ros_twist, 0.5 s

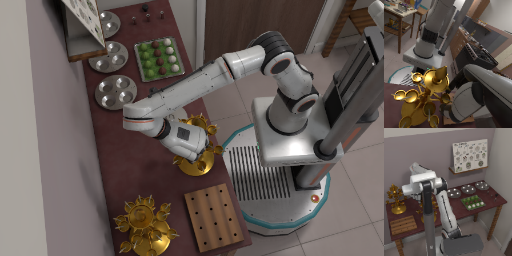R 464 190 230, -4 -8 -100, -97 23 2, 20, tips 21 37 177, 22 94 178, 9 64 89, -14 60 80, -31 59 72. Base. Camera 497 717 1358, -3 -47 -88, -100 7 0

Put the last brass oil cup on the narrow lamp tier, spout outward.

twist: {linear: {x: 0.000, y: 0.000, z: 0.010}, angular: {x: 0.00, y: 0.00, z: 0.00}}
gripper: {position: 0.020}
thumb: {thumb_x: 0.000, thumb_y: 0.000, thumb_z: 0.000}
index: {index_x: -0.002, index_y: 0.003, index_z: 0.000}
middle: {middle_x: 0.000, middle_y: -0.008, middle_z: 0.026}
ring: {ring_x: 0.001, ring_y: -0.003, ring_z: 0.024}
little: {little_x: -0.001, little_y: -0.005, little_z: 0.015}
cmd_vel: {linear: {x: 0.000, y: 0.000}, angular: {z: 0.000}}
